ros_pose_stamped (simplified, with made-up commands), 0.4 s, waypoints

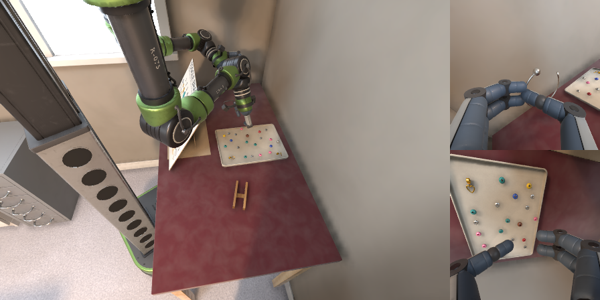R 456 -137 130, 23 14 -96, 31 93 21, 32, tips 0 -25 130, 12 25 131, -12 24 131. L 629 64 231, 63 -77 -14, -72 -51 -47, 0, tips 0 3 128, 12 -6 131, -12 -6 131. Base. Camera -38 -600 732, 42 49 -77, 78 -63 2
right_pose: {position: {x: 0.4558, y: -0.1372, z: 0.1300}, orientation: {x: 0.168, y: 0.976, z: 0.091, w: 0.105}}
right_gripper: {position: 0.0325}
right_thumb: {thumb_x: 0.0000, thumb_y: -0.0252, thumb_z: 0.1297}
right_index: {index_x: 0.0115, index_y: 0.0245, index_z: 0.1309}
right_middle: {middle_x: -0.0115, middle_y: 0.0242, middle_z: 0.1307}
left_pose: {position: {x: 0.6289, y: 0.0638, z: 0.2311}, orientation: {x: 0.581, y: -0.480, z: 0.645, w: 0.127}}
left_gripper: {position: 0.0000}
left_thumb: {thumb_x: 0.0000, thumb_y: 0.0028, thumb_z: 0.1283}
left_index: {index_x: 0.0115, index_y: -0.0062, index_z: 0.1312}
left_middle: {middle_x: -0.0115, middle_y: -0.0065, middle_z: 0.1311}
base: {forward: 0.0000, left: 0.0000, turn_left: 0.000}

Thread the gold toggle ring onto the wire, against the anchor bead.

right_pose: {position: {x: 0.4070, y: -0.1736, z: 0.0859}, orientation: {x: 0.438, y: 0.884, z: 0.106, w: 0.126}}
right_gripper: {position: 0.0326}
right_thumb: {thumb_x: 0.0000, thumb_y: -0.0253, thumb_z: 0.1296}
right_index: {index_x: 0.0115, index_y: 0.0247, index_z: 0.1309}
right_middle: {middle_x: -0.0115, middle_y: 0.0243, middle_z: 0.1306}
left_pose: {position: {x: 0.6290, y: 0.0638, z: 0.2311}, orientation: {x: 0.581, y: -0.480, z: 0.645, w: 0.127}}
left_thumb: {thumb_x: 0.0000, thumb_y: 0.0008, thumb_z: 0.1273}
left_index: {index_x: 0.0115, index_y: -0.0032, index_z: 0.1292}
left_middle: {middle_x: -0.0115, middle_y: -0.0035, middle_z: 0.1291}
base: {forward: 0.0000, left: 0.0000, turn_left: 0.001}
